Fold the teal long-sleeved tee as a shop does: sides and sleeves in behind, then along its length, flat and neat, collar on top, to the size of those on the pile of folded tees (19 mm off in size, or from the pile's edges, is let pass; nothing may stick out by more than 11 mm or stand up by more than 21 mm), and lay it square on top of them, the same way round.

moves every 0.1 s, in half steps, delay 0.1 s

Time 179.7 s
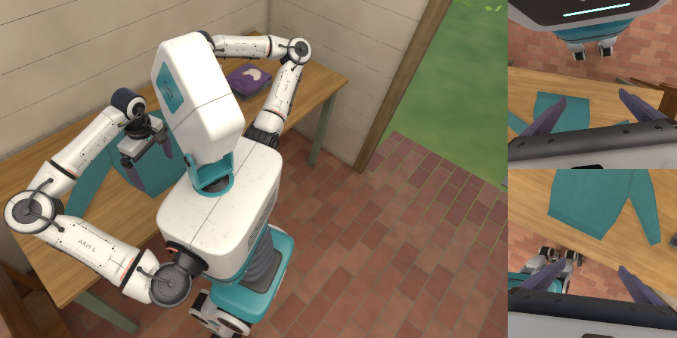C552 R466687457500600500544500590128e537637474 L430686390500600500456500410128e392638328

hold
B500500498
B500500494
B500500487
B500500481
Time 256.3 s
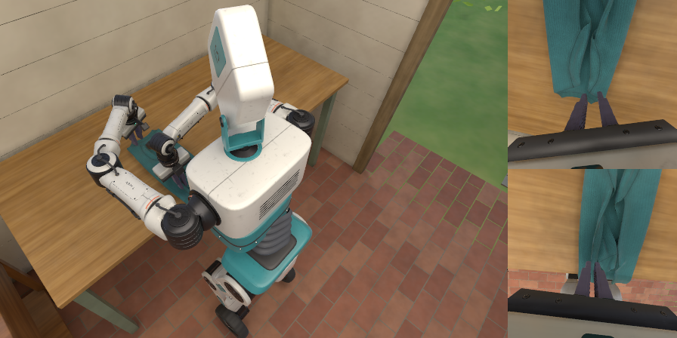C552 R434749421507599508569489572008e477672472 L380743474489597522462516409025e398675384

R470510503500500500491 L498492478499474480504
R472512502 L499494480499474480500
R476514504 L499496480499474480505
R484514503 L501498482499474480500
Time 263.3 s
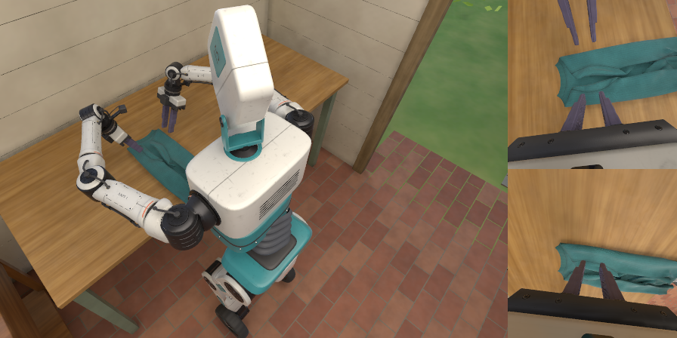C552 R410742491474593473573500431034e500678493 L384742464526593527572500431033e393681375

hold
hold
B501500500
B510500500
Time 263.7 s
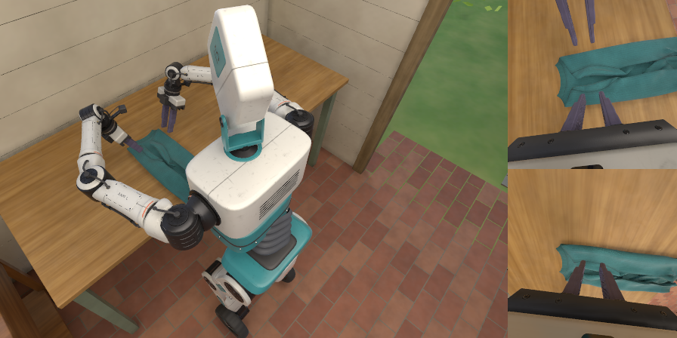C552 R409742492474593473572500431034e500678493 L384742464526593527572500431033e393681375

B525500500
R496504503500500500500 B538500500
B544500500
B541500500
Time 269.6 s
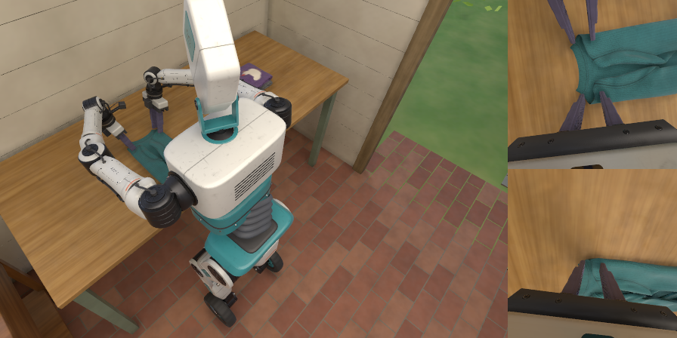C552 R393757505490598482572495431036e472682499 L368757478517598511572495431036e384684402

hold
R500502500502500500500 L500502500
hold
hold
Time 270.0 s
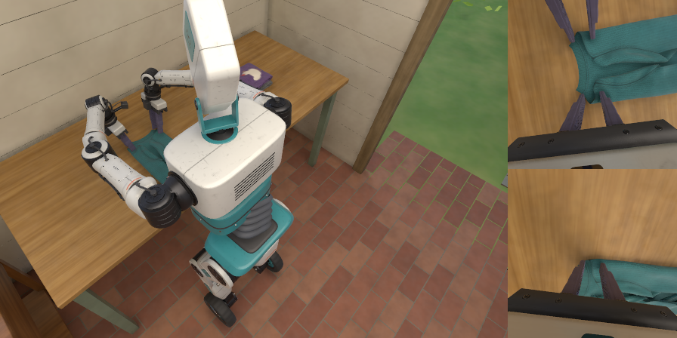C552 R393758505491598484572495431036e471682498 L368758478516598509572495431036e385684403

hold
hold
L502502500
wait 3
R500506500497500496500 L500506500498500498500
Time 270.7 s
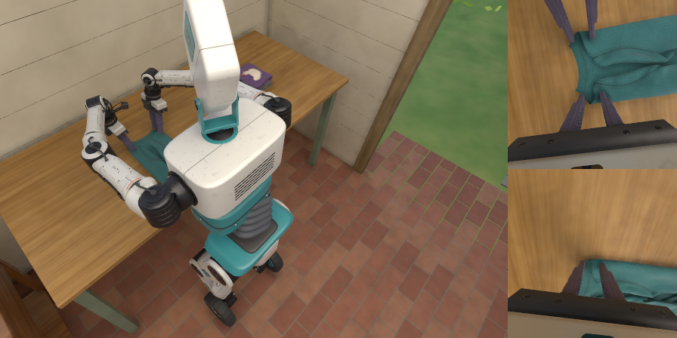C552 R393758505491598484572495431036e472682498 L369758478516598509572495431036e385684402

R500512500495500495500 L500512500495500497500
R498514498 L500514500495500497500
R500510500497500496500 L500510500497500496500
R500506500 L500508500498500498500
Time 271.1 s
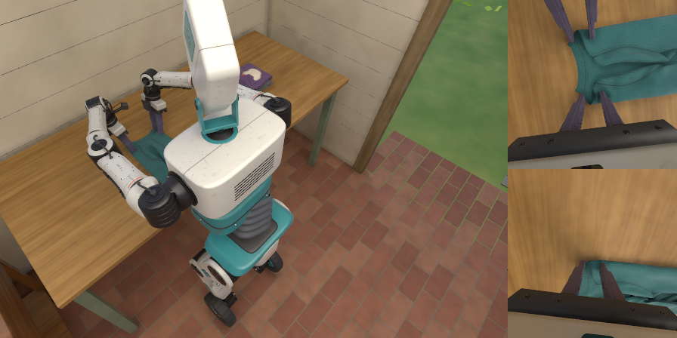C552 R393760505494598482572491431036e467683493 L369760478518598507572491431036e390685408

R500506500498500498500 L500506500498500498500
hold
L500506500
hold
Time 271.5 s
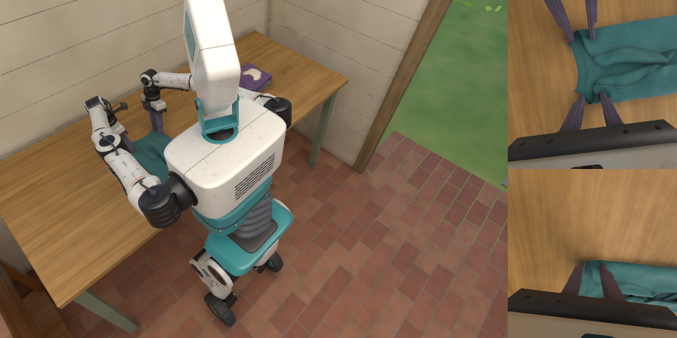C552 R393761505495598480572490431036e466684492 L369761478520598506572490431036e393684410

hold
R502504500500500498494 L502506498498500498494
R504504497499500496490 L503506495498500498490
R505504495497500496500 L505506495497500496500
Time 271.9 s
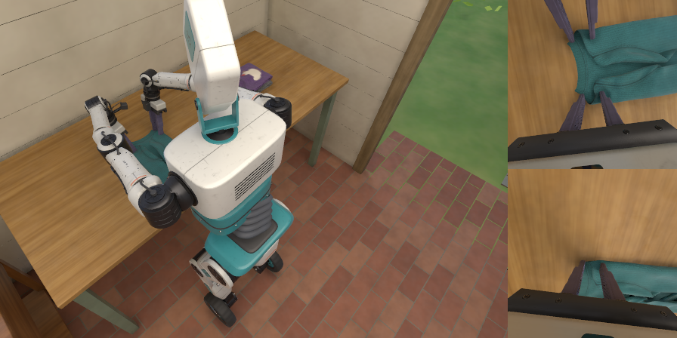C552 R393761505496598480572489431036e465684491 L369761478520598505572489431036e393684411

R507506495497500496490 L507506493495500497490
R507504495497500496493 L511506490495500497500
R507504495497500496500 L511508490495500495500
R507504495497500496500 L509508491
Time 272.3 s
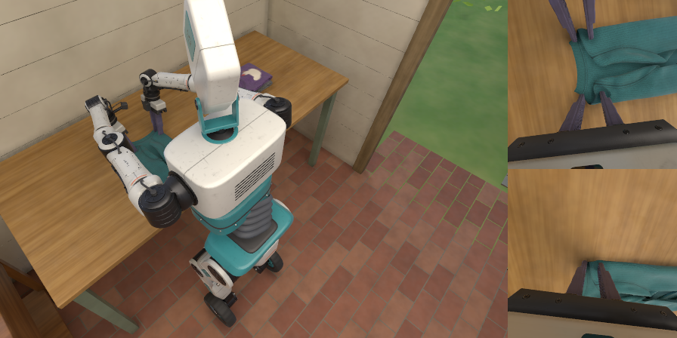C552 R394761504497598479571487431026e465684490 L369760478521598504571488431036e395684412

L509506494495500497490
R502504498 L507506495498500498500e496504499
hold
hold
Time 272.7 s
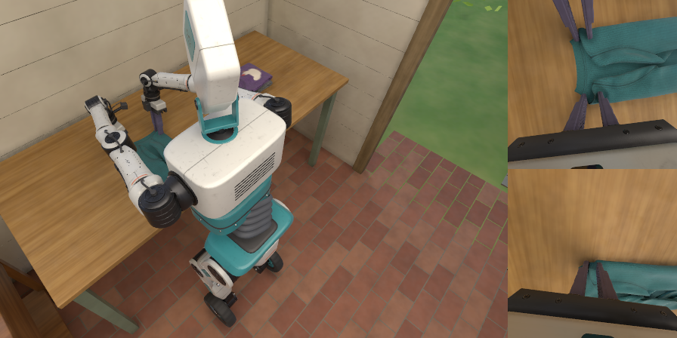C552 R395761504498598478571486431019e464684490 L370761477522598503571486431018e396684413

hold
hold
hold
R504504497498500500493 L504506497500500498495e488504490
R503504495498500500490 L505506495500500498491
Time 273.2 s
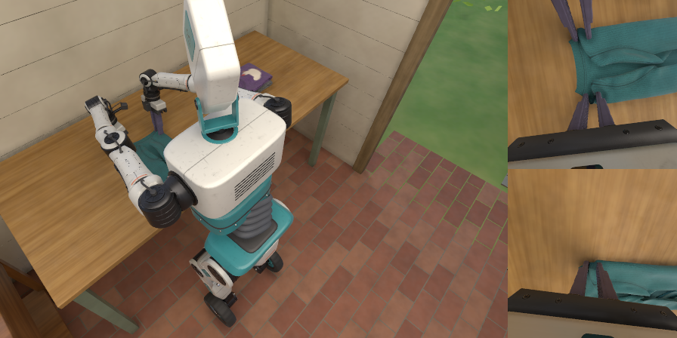C552 R395761504498598478571486431019e464684490 L370761477522597503571486431013e396684413

R505504495 L503506493
R505504493500500498490 L503506495
R505504493 L505506495
R504504497500500500495 L503506495
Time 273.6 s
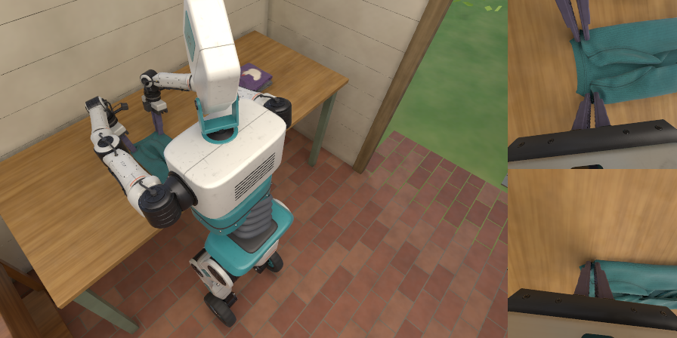C552 R396761503498597478571486431009e467684493 L371761476522597503571486431009e391685409

R504504499500500500495 L501506496
hold
hold
R502500500 L502500498
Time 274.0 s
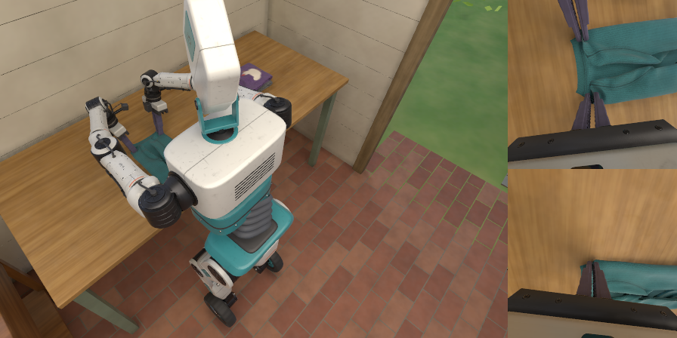C552 R396761502498597477571486431004e468684494 L371761476523597503571486431009e390685408

R504494499502500502490 L503494495500500502500
R506482497 L505482493503500504495
R509470492505498503500 L507470491503498506500
R514462488507498507500 L513464490505498507500
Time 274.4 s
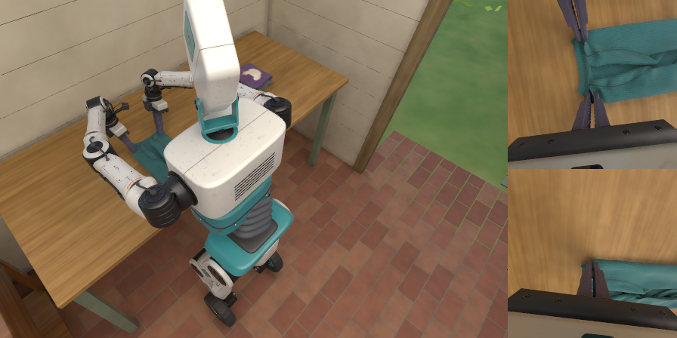C552 R397758502497598479572487431004e470683497 L372758475521598504572488431008e386684403

R518460485508500509500 L518460485509500507500
R521460482508500509500 L519458481509500509500
R523460480508500509500 L521460478509500509500
R525462480508500511500 L522464476509500509500
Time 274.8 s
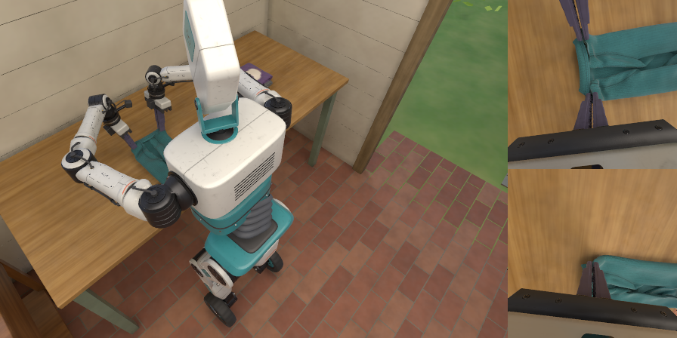C552 R401749498490599486573497431004e481678506 L376749471513599511573497431004e376680391

R525464478510500511500 L522464476509500509500
R524464476510500511500 L526464475509500509500
R527466477510500511500 L524464476510500511500
R527466477510500511500 L525466478510500513500
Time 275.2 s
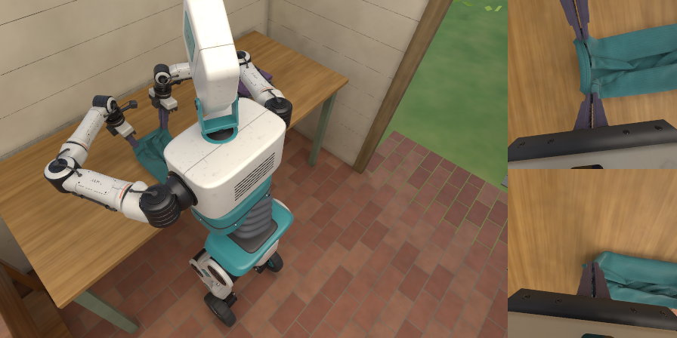C552 R407740493480598495572511432004e494671513 L382740465505598520572510432004e370675377

R525466478512500512500 L525466478512500512500
R523464478512500514500 L524466476512500512500
R524466476512500512500 L524466476512500512500
R526468475512500512500 L526466475512500514500
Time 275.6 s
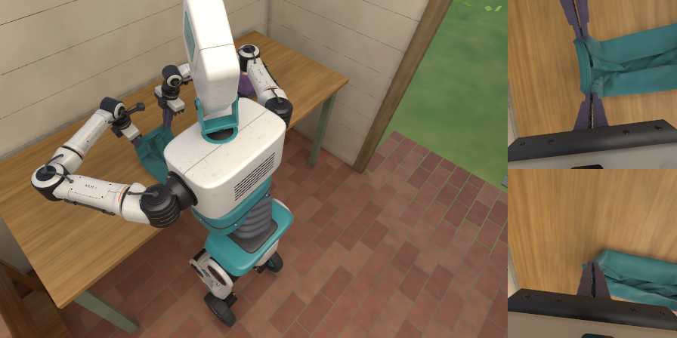C552 R413732487470595504570524433003e501667516 L388732460495595529571524434004e368671369

R526468475512500512500e523474504 L526470475512500514500
R528470475512500512500 L526470475510500513500
R528472473512498514500 L528472473510500513500
R528474473512500514500 L528474473512500514500
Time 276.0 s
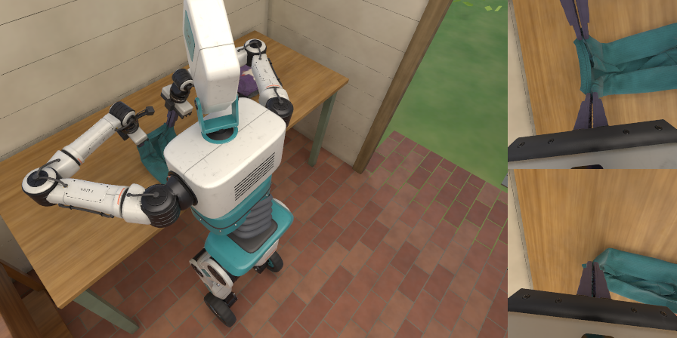C552 R419726481460591513567538437003e507662517 L394726454485591538568538437004e367668363

R528474473512500512500 L528476473512500514500
R530476473514500512500 L530478471512500512500
R530478473514500512500 L530478471512500512500
R528482473510500511500 L528480473510500513500
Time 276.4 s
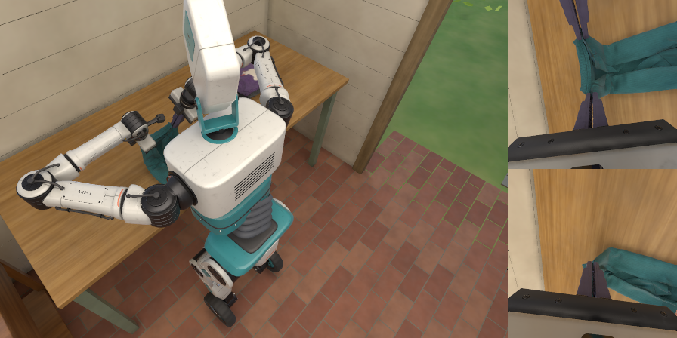C552 R426720475451585522563551441003e508659517 L400720448476585547563551441004e366666360

R525486478508500509500 L523486478508500511500
R518492485507500507500 L518492485505500507500
R509494491 L511496490503500504500
R503498495502500502500
